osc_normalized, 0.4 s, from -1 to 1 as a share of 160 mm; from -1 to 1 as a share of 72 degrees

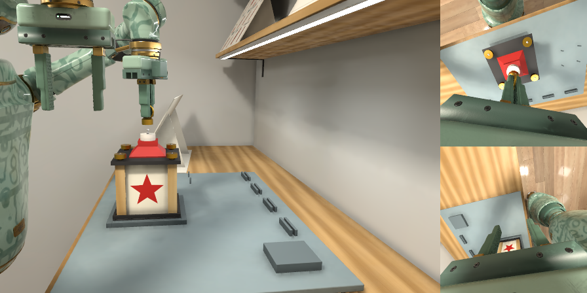R 363 -302 292, 0 0 -100, -100 0 0, 55. L 447 1 253, 1 0 -100, 50 86 0, 3. Base. Camera 487 -805 322, 16 97 -18, 99 -16 2

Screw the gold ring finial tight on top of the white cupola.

[0.000, 0.000, 0.000, 0.000, 0.000, 0.000, 0.00, 0.006, -0.002, -0.017, -0.002, 0.000, 0.003, 1.00, 0.000, 0.000, 0.000]
